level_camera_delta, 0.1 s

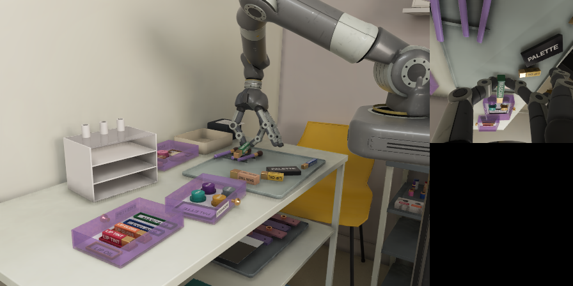R 119 347 1307, -7 96 -27, 90 -5 -44, 12, tips 0 -19 175, 30 104 172, 0 17 177, -30 105 172. Base. Camera 460, 0 26 96, 100 -1 0

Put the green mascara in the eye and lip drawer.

R460494449504477498488t500512495i500495503m500481492r500503498 B500500500
